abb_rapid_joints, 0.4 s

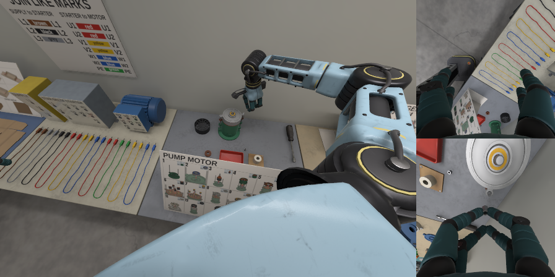R joints 81 68 -93 92 -105 88 -145, 471 -435 193, -5 -24 -97, 99 -16 -1, 4, tips 18 -10 129, 19 9 130, -19 6 130, -19 -4 130. L joints 136 82 -123 113 -80 100 29, 399 383 354, 0 0 -100, 100 0 0, 112, tips 19 66 131, 19 -66 131, -19 -66 131, -19 66 131. Torso joints 848. Base. Head -26 57. Camera 116 -30 684, 48 -24 -84, -43 -90 0
T_ROB_R: MoveAbsJ [81.4,68.4,-92.7,92.5,-105.2,87.8,-145.2], vmax, fine, tool0;
T_ROB_R: g_MoveTo 3.6;
T_ROB_R: Set_thumb [18.4,-10.4,129.5];
T_ROB_R: Set_index [18.6,9.3,130.4];
T_ROB_R: Set_middle [-18.6,6.2,130.2];
T_ROB_R: Set_ring [-18.6,-3.6,130.5];
T_ROB_L: MoveAbsJ [136.2,82.5,-123.0,112.7,-79.9,99.9,29.4], vmax, fine, tool0;
T_ROB_L: g_MoveTo 111.7;
T_ROB_L: Set_thumb [18.6,66.1,131.0];
T_ROB_L: Set_index [18.6,-66.1,131.0];
T_ROB_L: Set_middle [-18.6,-66.1,131.0];
T_ROB_L: Set_ring [-18.6,66.1,131.0];
Set_torso [848.0];
Set_base [0.0,0.0,0.0];
Set_head [-25.8,57.3];

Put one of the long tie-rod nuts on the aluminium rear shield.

T_ROB_R: MoveAbsJ [81.5,67.2,-92.5,91.3,-105.8,87.2,-148.3], vmax, fine, tool0;
T_ROB_R: g_MoveTo 0.0;
T_ROB_R: Set_thumb [18.4,6.6,121.5];
T_ROB_R: Set_index [18.6,-20.7,111.4];
T_ROB_R: Set_middle [-18.6,-21.2,111.6];
T_ROB_R: Set_ring [-18.6,24.5,110.8];
Set_base [-0.1,0.0,0.0];
Set_head [-25.6,57.3];
